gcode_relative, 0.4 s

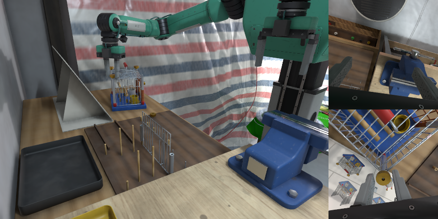R 555 -484 168, 0 0 -100, -60 80 0, 32. L 323 100 283, 0 0 -100, 0 100 0, 110. Base. Camera 911 373 387, -55 -74 -39, -81 59 2

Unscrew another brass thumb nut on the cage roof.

T1 G91 G1 X0.4 Y-0.1 Z-0.1 A0.1 B0.0 C31.2 S21.4
